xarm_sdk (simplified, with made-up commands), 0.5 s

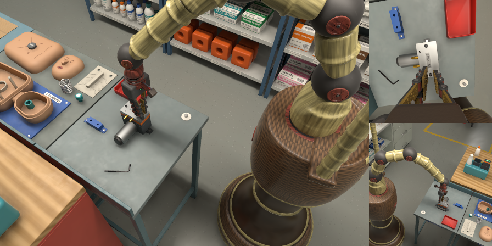R 630 134 116, 0 0 -100, -27 -96 0, 16. Base. Camera 198 716 1017, 23 -54 -81, -92 -39 -1
arm.set_servo_cartesian([629.9, 133.8, 115.8, -179.8, -0.1, -15.8])
arm.set_gripper_position(102)
base.move(0.0, 0.0, 0.0)

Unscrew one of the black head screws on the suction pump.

arm.set_servo_cartesian([624.6, 129.4, 116.3, -179.7, 0.2, -82.6])
base.move(-0.1, 0.0, 0.0)
